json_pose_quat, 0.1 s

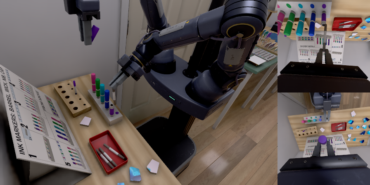R 552 -68 400, 0 1 -100, 7 100 1, 19. L 472 -33 214, 77 -5 -63, 11 99 5, 8. Base. Camera 760 401 631, -54 -54 -65, -77 62 12
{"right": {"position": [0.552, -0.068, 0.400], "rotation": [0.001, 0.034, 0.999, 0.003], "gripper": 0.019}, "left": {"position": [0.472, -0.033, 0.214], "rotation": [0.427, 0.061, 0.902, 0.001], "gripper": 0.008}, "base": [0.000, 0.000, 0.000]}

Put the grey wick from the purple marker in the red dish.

{"right": {"gripper": 0.000}, "left": {"position": [0.478, -0.028, 0.218], "rotation": [0.348, 0.148, 0.925, 0.037], "gripper": 0.000}, "base": [0.000, 0.000, 0.001]}
